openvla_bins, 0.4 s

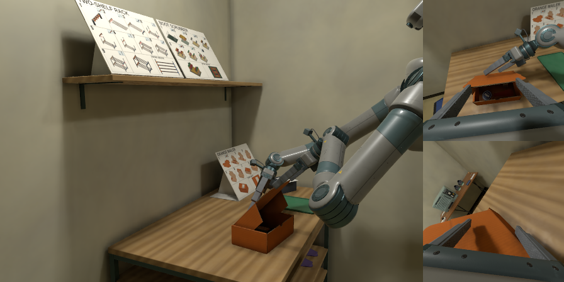R 169 274 1438, -47 69 -55, -8 59 81, 128. L 283 154 1327, -57 63 53, 60 -12 79, 128. Base. Camera 1412, -2 -99 -13

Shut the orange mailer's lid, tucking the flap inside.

128 128 128 128 127 129 255 123 136 133 129 128 129 255 128 128 128
